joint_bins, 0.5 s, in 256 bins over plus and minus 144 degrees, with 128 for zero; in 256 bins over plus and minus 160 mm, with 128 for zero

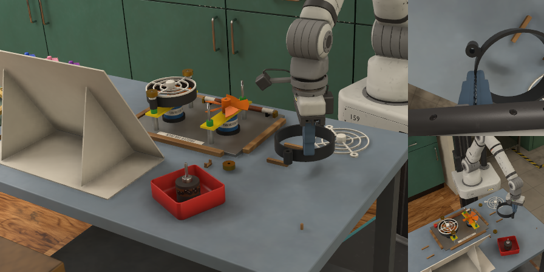R joints -15 26 101 0 52 -122, 572 137 80, 1 0 -100, -68 -74 -1, 2. Torso joints 433. Base. Camera 1481 894 699, -58 -68 -44, -74 67 -7

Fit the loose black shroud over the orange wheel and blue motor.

138 123 130 128 131 118 1 128 128 128 128
